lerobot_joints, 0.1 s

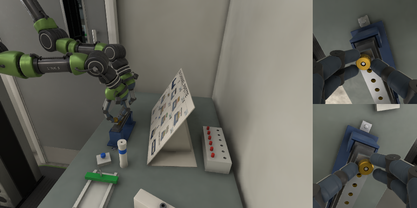R joints -15 25 67 8 -60 165, 637 -62 133, -11 -6 -99, -88 -46 12, 16, tips 0 -17 146, 12 15 146, -12 17 146. L joints -14 24 68 8 -60 166, 639 71 134, -11 5 -99, 89 -44 -12, 14, tips 0 16 145, 12 -15 147, -12 -15 146. Torso joints 826. Base. Camera 885 -650 533, -12 87 -47, 99 14 2
{"right_j1.pos": -15.0, "right_j2.pos": 24.8, "right_j3.pos": 67.0, "right_j4.pos": 8.0, "right_j5.pos": -59.6, "right_j6.pos": 165.2, "right_grip.pos": 13, "right_thumb_x.pos": 0.0, "right_thumb_y.pos": -17.3, "right_thumb_z.pos": 145.7, "right_index_x.pos": 11.5, "right_index_y.pos": 15.0, "right_index_z.pos": 146.1, "right_middle_x.pos": -11.5, "right_middle_y.pos": 17.1, "right_middle_z.pos": 146.5, "left_j1.pos": -14.1, "left_j2.pos": 24.3, "left_j3.pos": 67.7, "left_j4.pos": 7.7, "left_j5.pos": -59.5, "left_j6.pos": 166.1, "left_grip.pos": 11, "left_thumb_x.pos": 0.0, "left_thumb_y.pos": 15.9, "left_thumb_z.pos": 145.3, "left_index_x.pos": 11.5, "left_index_y.pos": -14.7, "left_index_z.pos": 146.8, "left_middle_x.pos": -11.5, "left_middle_y.pos": -14.9, "left_middle_z.pos": 146.4, "t1.pos": 825.6, "forward.pos": 0.0, "left.pos": 0.0, "turn_left.pos": 0.0}

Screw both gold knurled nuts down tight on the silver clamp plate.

{"right_j1.pos": -13.7, "right_j2.pos": 26.4, "right_j3.pos": 66.5, "right_j4.pos": 17.7, "right_j5.pos": -65.6, "right_j6.pos": 145.7, "right_grip.pos": 19, "right_thumb_x.pos": 0.0, "right_thumb_y.pos": -21.0, "right_thumb_z.pos": 145.8, "right_index_x.pos": 11.5, "right_index_y.pos": 19.7, "right_index_z.pos": 146.1, "right_middle_x.pos": -11.5, "right_middle_y.pos": 19.2, "right_middle_z.pos": 146.8, "left_j1.pos": -13.8, "left_j2.pos": 24.6, "left_j3.pos": 67.3, "left_j4.pos": 11.3, "left_j5.pos": -60.4, "left_j6.pos": 159.4, "left_grip.pos": 0, "left_thumb_x.pos": 0.0, "left_thumb_y.pos": 12.9, "left_thumb_z.pos": 144.3, "left_index_x.pos": 11.5, "left_index_y.pos": -11.7, "left_index_z.pos": 145.8, "left_middle_x.pos": -11.5, "left_middle_y.pos": -12.9, "left_middle_z.pos": 145.3, "t1.pos": 825.6, "forward.pos": 0.0, "left.pos": 0.1, "turn_left.pos": 0.0}
